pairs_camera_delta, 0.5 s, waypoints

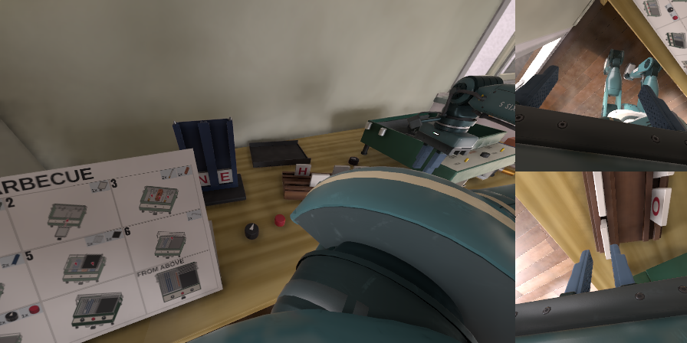R 488 -11 512, 0 82 58, -2 -58 82, 25. L -399 143 -55, -1 81 59, 64 -45 62, 110. Base. Head -50 36. Camera 1193, 0 -81 -59

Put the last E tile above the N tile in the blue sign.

R: position x=+28 y=+4 z=+5 rotation rx=+0.2 ry=+0.4 rz=-0.1 | L: position x=+0 y=+0 z=+0 | base forward=+0 left=+0 turn_left=+0.0 | head pan=+0.1 tilt=-0.1
